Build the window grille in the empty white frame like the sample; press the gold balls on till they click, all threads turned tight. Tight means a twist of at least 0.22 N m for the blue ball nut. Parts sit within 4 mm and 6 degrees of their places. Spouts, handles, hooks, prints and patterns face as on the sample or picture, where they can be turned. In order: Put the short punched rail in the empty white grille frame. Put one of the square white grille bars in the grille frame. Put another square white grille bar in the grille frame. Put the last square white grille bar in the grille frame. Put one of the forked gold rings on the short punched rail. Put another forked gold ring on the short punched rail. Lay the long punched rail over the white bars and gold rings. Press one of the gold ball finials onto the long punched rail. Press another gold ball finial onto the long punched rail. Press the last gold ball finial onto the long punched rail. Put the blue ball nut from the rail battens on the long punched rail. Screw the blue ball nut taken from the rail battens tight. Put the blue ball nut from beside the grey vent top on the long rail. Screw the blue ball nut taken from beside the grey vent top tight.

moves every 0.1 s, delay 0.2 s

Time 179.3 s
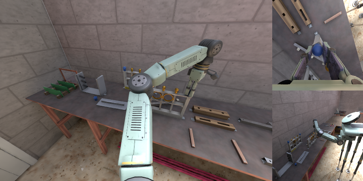C535 R583580365500600500426500433030e506551331 E504535

R500500501500552500500
R500500500500553500500e499498499
R500500500500552500500e497493497
R500500501500551500500
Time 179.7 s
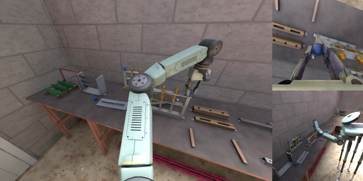C535 R583579365500600500401500514030e506551331 E504535

R500500501500547500500
R500500501500531500500
hold
hold
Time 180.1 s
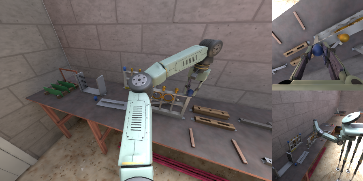C535 R583579365500600500431500573030e506550331 E504535

R500500501500500500500
hold
R500500501500496500510
R500500501500478500500
R500500501500458500500
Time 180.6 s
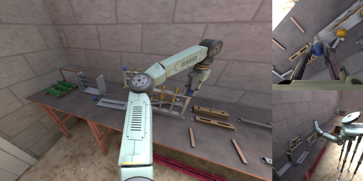C535 R583579365500600500446500584030e506551331 E504535

R500500500500450500500
R500500499500448500500
R500500500500449500500
R500500500500449500500
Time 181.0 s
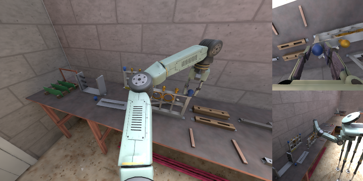C535 R583580365500600500411500546041e506549331 E504535

R500500500500448500500
R500500500500449500500
R500500500500448500500
R500500500500449500500
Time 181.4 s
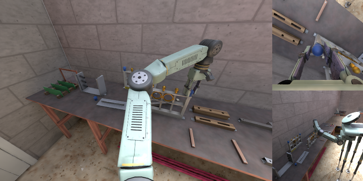C535 R583580365500600500404500472041e505546329 E504535

R500500500500448500500
R500499500500447500500
R500500500500448500500
R500500500500448500500
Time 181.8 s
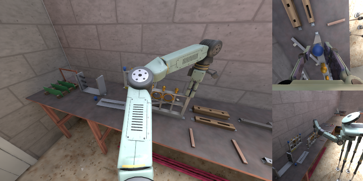C535 R583580365500600500452500412041e505543328 E504535

R500500500500448500500e498498499
R500500500501448500500
R500500500500448500500e499498499
R500500500500449500500e499503501
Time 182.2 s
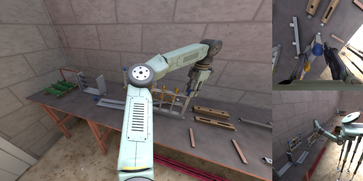C535 R583580365500600500527500404041e504540327 E504535

R500500500500448500500
R500500500500448500500e500501500
R500499500500448500500e500502501
R500500500500448500500
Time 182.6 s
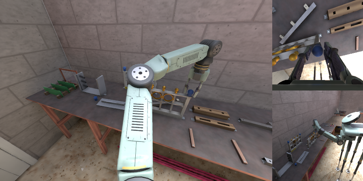C535 R583580365500600500587500450041e504540326 E504535

R500500500500449500500e500499499
R500500500500448500500e500503501
R500500500500448500500
R500500500500455500460e500502501
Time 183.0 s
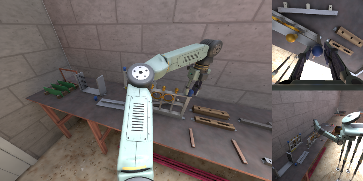C535 R583580365500600500597500526041e504540326 E504535

R500500500500492500500
R500501501500530500500e501512506
R500500500500549500500
R501500500500552500500
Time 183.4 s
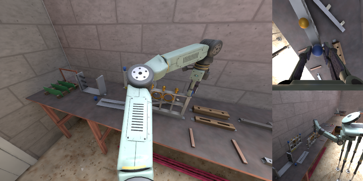C535 R583579365500600500571500570034e504541327 E504535

R501500500500552500500
R501500500500553500500
R500500500500552500500
R500501500500552500500
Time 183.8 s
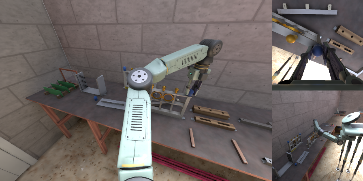C535 R583579365500600500600500503030e505545329 E504535

R500501500500553500500
R500501500500552500500
R500501500500552500500
R500501500500552500500
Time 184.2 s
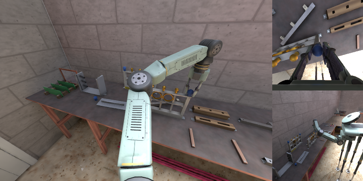C535 R583580365500600500579500439030e505548330 E504535

R500501500500552500500
R500501500500552500500e499498499
R500501501500552500500
R500501501500552500500
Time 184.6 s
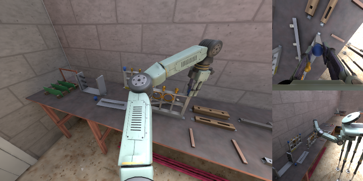C535 R583580365500600500514500401030e506551331 E504535

R500501501500552500500
R500501501500552500500e498498499
R500501501500552500500
R500501501500552500500e500499500
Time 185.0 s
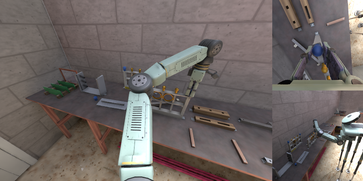C535 R583580365500600500432500426030e506551331 E504535

R500501501500551500500
R500501501500552500500
R500501501500551500500e499495498
R500501501500551500500
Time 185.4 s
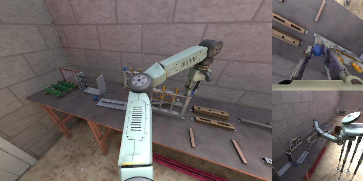C535 R583580365500600500400500495030e506551331 E504535

R500501502500551500500
R500501501500549500500
R501501501500531500500
hold
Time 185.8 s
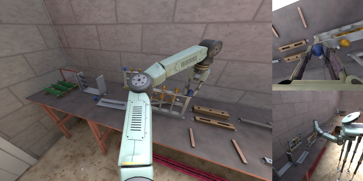C535 R583580365500600500425500566030e506551331 E504535

hold
hold
R501501501500478500510
R501501501500456500500
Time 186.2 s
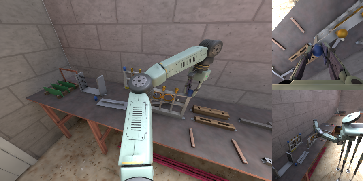C535 R583580365500600500446500584030e506552332 E504535

R500501501500449500500
R500499501500447500500
R500499500500448500500
R500500500500447500500
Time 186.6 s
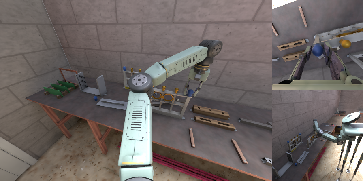C535 R583580365500600500412500547041e506550331 E504535

R500500500500449500500
R500500500500448500500
R500500500500448500500
R500500500500448500500
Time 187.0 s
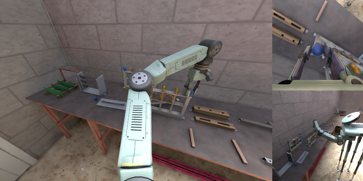C535 R583580365500600499404500471041e505547330 E504535

R500500500500448500500
R500500500500449500500
R500499500500449500500
R500500500500448500500
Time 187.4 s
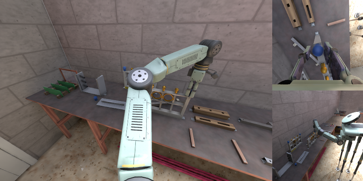C535 R583580365500600499452499412041e505544328 E504535

R500500500501448500500
R500500500500448500500e499498499
R500500500500447500500
R500500500500447500500e500501500
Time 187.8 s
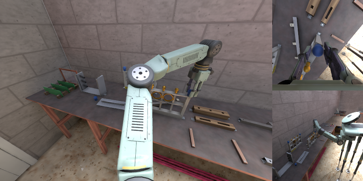C535 R583580365500600500527500404041e504540326 E504535

R500499500500448500500e499502501
R500500500500449500500
R500501500500449500500e500501501
R500500500500448500500
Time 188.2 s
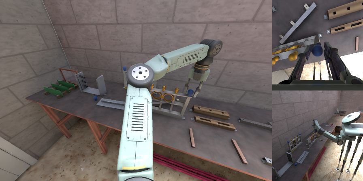C535 R583580365500600500587500451041e504540327 E504535

R499500501500449500500e500497498
R500499500500449500500e500502501
R500500499500449500500
R500501500500455500460e500498499
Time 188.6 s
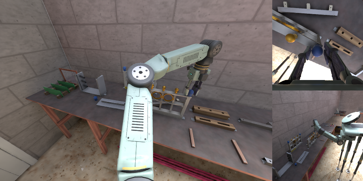C535 R583580365500600500598500518041e504540326 E504535

R500500500500490500500
R500500500500530500500
R500500500500549500500
R500500501500552500500
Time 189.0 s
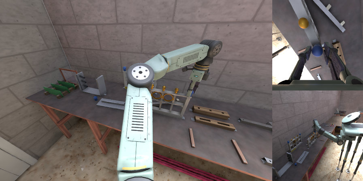C535 R583580365500600500571500570037e504540326 E504535

R500500501500552500500
R501500501500553500500
R501500501500553500500
R501500501500551500500
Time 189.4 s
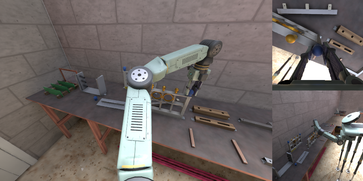C535 R583580365500600500599500513031e504544328 E504535

R500500501500551500500
R500500501500552500500
R500500500500551500500
R500500500500552500500
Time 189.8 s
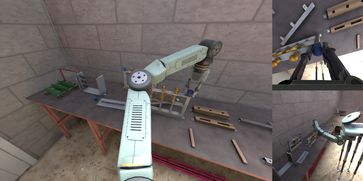C535 R583580365500600500573500431030e505547330 E504535

R500501500500551500500
R500501501500552500500
R500501501500552500500
R500501501500552500500e500498499
